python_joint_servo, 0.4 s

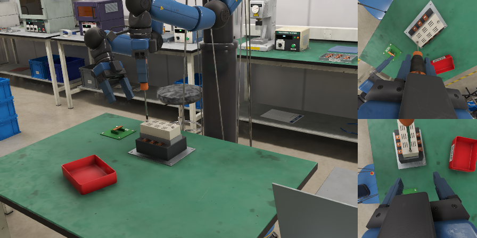R joints 18 5 103 32 -96 -81, 516 -234 166, 32 45 -83, 92 -37 15, 76. L joints -36 43 66 1 -108 139, 555 -134 250, 0 -2 -100, 98 22 0, 32. Torso joints 830. Base. Camera 1668 281 560, -90 -25 -36, -24 97 -5
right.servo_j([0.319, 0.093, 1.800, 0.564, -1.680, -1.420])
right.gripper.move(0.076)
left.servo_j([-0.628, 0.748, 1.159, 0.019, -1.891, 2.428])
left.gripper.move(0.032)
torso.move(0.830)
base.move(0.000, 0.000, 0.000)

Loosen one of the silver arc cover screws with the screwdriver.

left.servo_j([-0.627, 0.763, 1.133, 0.026, -1.900, 1.533])
left.gripper.move(0.000)
